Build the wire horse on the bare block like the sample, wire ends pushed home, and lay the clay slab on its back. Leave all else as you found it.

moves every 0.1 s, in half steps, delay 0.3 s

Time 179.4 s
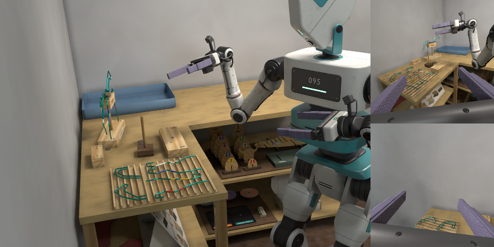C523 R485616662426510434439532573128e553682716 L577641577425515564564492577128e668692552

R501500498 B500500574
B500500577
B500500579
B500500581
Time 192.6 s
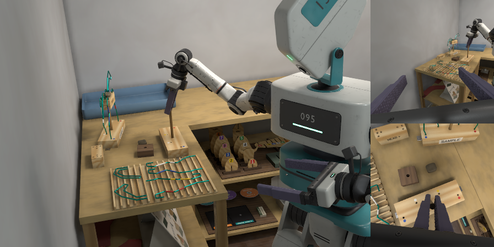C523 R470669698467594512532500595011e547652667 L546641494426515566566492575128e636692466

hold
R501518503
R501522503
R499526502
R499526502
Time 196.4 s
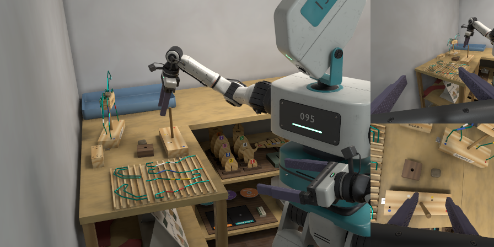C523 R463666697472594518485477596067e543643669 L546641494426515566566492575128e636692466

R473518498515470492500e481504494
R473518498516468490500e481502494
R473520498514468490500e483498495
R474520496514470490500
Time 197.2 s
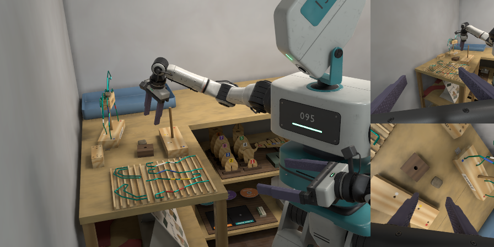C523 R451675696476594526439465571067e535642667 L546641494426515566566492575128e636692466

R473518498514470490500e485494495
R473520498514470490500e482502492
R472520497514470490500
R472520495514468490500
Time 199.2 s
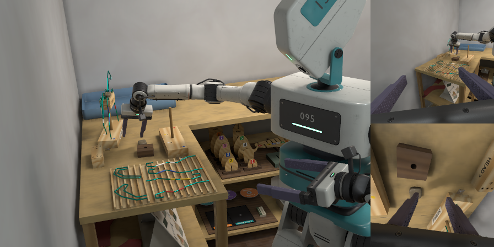C523 R428691693474587541404480481067e521637662 L546641494426515566566492575128e636692466

B503500500
B514500500
B529500500
B543500500
B552500501
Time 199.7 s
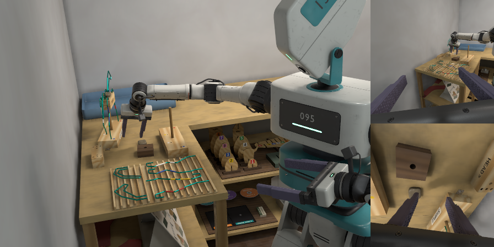C523 R428691693474587541404480481067e520637662 L545641493426515566566493575128e636692466

B557500501
B556500500
B551500500
B542500500
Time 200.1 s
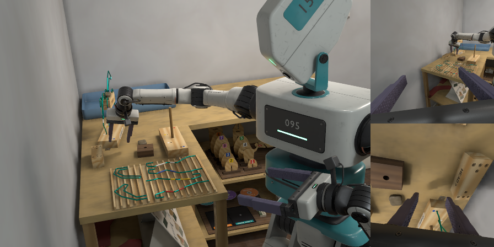C523 R412691680474587541404480481067e507637651 L530641481426515566565492575128e623692456

B529500500
B513500500
R503498503
hold
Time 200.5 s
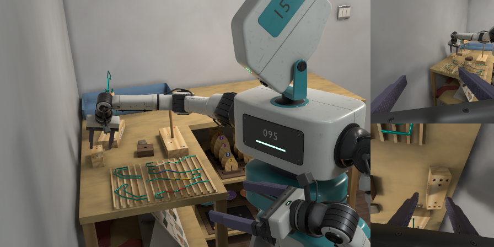C523 R396691667474587541404481481067e490637637 L513641467426515566566492575128e605692441

hold
hold
hold
hold
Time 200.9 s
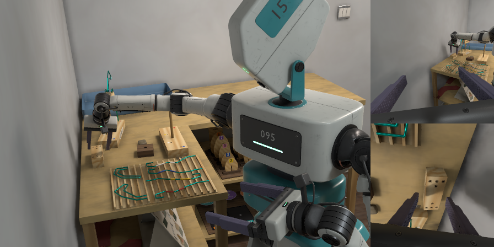C523 R395691666474587541404480481067e487637635 L513641467426515566566492575128e603692439

R496516507
R491532514
R488542519
R486546519
R489538515
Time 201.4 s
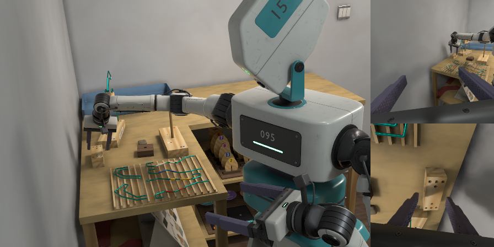C523 R394692667474587541404480481067e487637635 L512641466426515566565492575128e603692439

R494526513501500498500
R504516508501500492500
R513508504502500486500
R522506505504498482500
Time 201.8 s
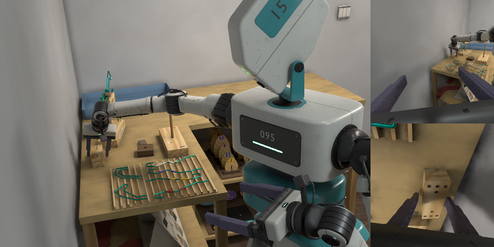C523 R392701671474587541404481481067e483635633 L512641466426515566565492575128e603692439

R523506505504498480500
R523506505504500482500
R516504503502502486500
R510502501
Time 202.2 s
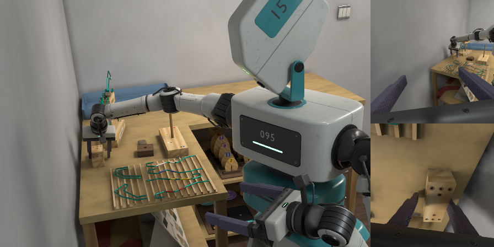C523 R394704672482589543402490481067e479631630 L512641466426515566565492575128e603692439

hold
hold
R500500500500500500460
R500500500500500500460
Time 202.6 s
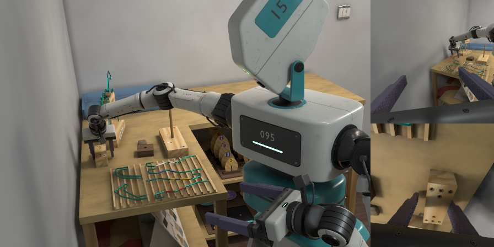C523 R397705673491589545402500481067e475626627 L512641466426515566565492575128e603692439

R500500500500500500460
hold
R500500500500500500460
R500500500500500500490
R500498500500498500490
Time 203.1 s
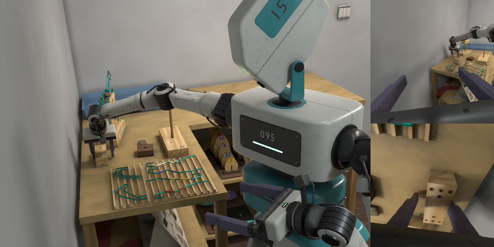C523 R398705673491589545402500481063e475627627 L512641466426515566565492575128e603692439

R504486495500498500490
R509472490
R526462485499498502500
R543454484
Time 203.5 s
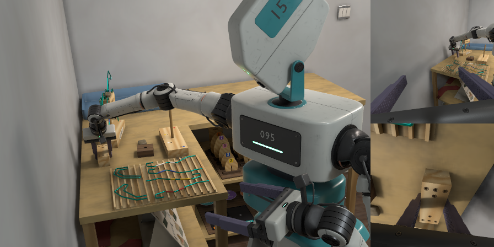C523 R398705673491589544402500481048e475627628 L512641466426515566565492575128e603692439

R561444494503498503500
R572438504503496505500
R579436517503498505500
R577436527505500504500
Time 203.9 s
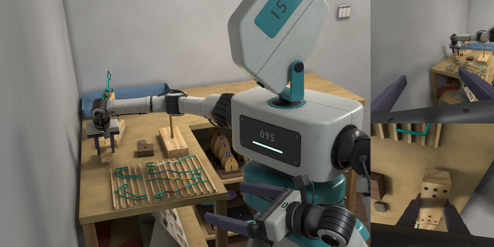C523 R403697670489589544402499479048e485637633 L512641466426515566566492575128e603692439

R574436532506498502500
R573438536504498501500
R571438540504500501500
R571438542504500501500e540506506
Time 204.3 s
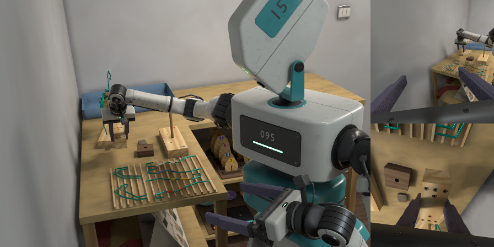C523 R419683673484588546403495477048e502646639 L512641467426515566566492575128e603692439

R569440541504498501500
R570442543504500501500
R573444542
R577446541
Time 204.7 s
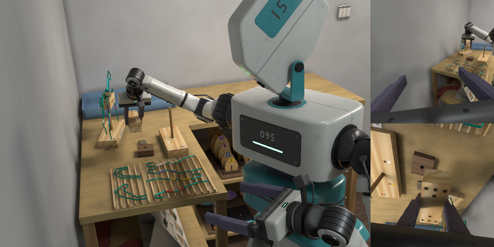C523 R435669682482586548403493476048e512648641 L512641466426515566566492575128e603692439

R576456539501502498500e530490505
R575470535497504495500e526492504
R564486525496504492500e524492504
R549498518496502492500e523496501
